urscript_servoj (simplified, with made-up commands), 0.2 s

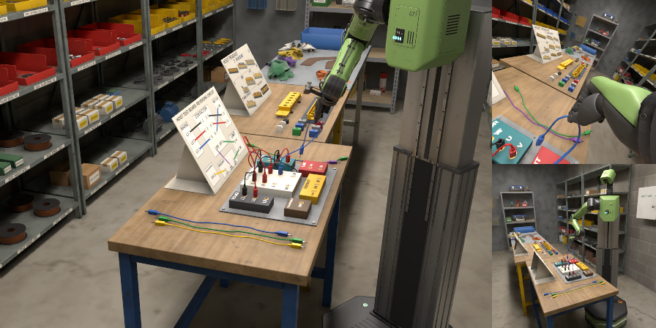R joints -58 41 133 -113 171, 35 -418 999, 3 -30 -95, -75 -64 18, 0, tips 15 41 125, 17 50 125, 6 45 63, -11 43 56. Torso joints 906. Base. Camera 1471 997 1676, -57 -72 -40, -79 61 1
servoj([-1.0147, 0.7230, 2.3139, -1.9798, 2.9900])
rq_move(255)
set_thumb([0.015, 0.041, 0.125])
set_index([0.017, 0.050, 0.125])
set_middle([0.006, 0.045, 0.063])
set_ring([-0.011, 0.043, 0.056])
set_torso([0.906])
set_base([0.000, 0.000, 0.0000])

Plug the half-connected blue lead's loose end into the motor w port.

servoj([-0.9981, 0.7257, 2.2674, -1.9841, 2.9878])
set_thumb([0.018, 0.066, 0.114])
set_index([0.021, 0.028, 0.115])
set_middle([0.006, 0.044, 0.064])
set_ring([-0.010, 0.042, 0.056])
set_base([0.000, 0.000, 0.0002])
